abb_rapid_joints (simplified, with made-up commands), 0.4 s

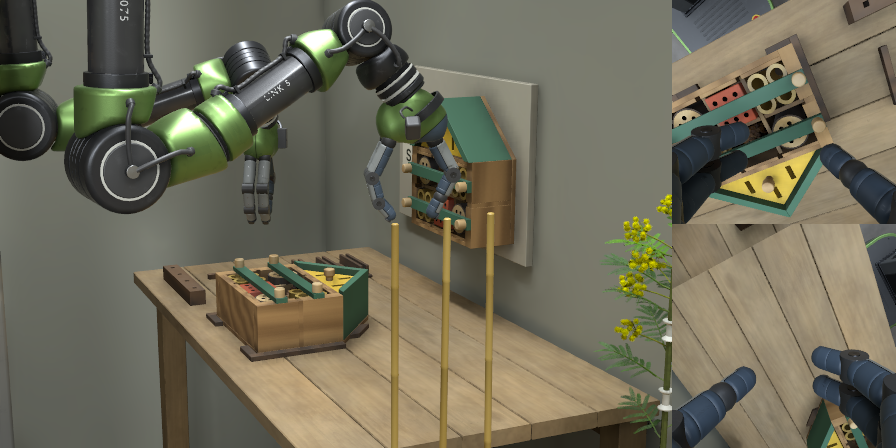R joints 5 -10 131 -16 -83 -158, 426 -280 261, 0 0 -100, -86 50 0, 40, tips 0 -29 145, 12 28 146, -12 28 147. L joints -24 -5 113 -36 -94 -113, 433 127 186, -2 -3 -100, 65 76 -4, 51, tips 0 35 145, 12 -33 146, -12 -34 147. Torso joints 828. Base. Camera -424 -1413 555, 53 82 -22, 84 -55 -1
T_ROB_R: MoveAbsJ [4.7,-10.4,130.8,-16.2,-83.3,-157.9], v10, fine, tool0;
T_ROB_R: g_MoveTo 40.1;
T_ROB_R: Set_thumb [0.0,-29.1,145.3];
T_ROB_R: Set_index [11.5,28.1,146.3];
T_ROB_R: Set_middle [-11.5,28.0,146.6];
T_ROB_L: MoveAbsJ [-24.4,-5.4,113.2,-36.2,-94.2,-113.0], v10, fine, tool0;
T_ROB_L: g_MoveTo 51.1;
T_ROB_L: Set_thumb [0.0,34.9,145.0];
T_ROB_L: Set_index [11.5,-33.0,146.3];
T_ROB_L: Set_middle [-11.5,-33.6,146.5];
Set_torso [828.2];
Set_base [0.0,0.0,0.0];

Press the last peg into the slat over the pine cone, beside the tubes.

T_ROB_R: MoveAbsJ [4.7,-10.4,130.7,-16.3,-83.3,-157.9], v10, fine, tool0;
T_ROB_R: g_MoveTo 40.0;
T_ROB_R: Set_thumb [0.0,-28.8,145.0];
T_ROB_R: Set_index [11.5,28.3,146.2];
T_ROB_R: Set_middle [-11.5,28.1,146.5];
T_ROB_L: MoveAbsJ [-8.7,-9.7,119.4,-33.1,-86.6,-126.7], v300, fine, tool0;
T_ROB_L: g_MoveTo 51.2;
T_ROB_L: Set_thumb [0.0,34.6,145.0];
T_ROB_L: Set_index [11.5,-32.7,146.2];
T_ROB_L: Set_middle [-11.5,-33.8,146.3];
Set_base [0.0,-0.2,0.0];
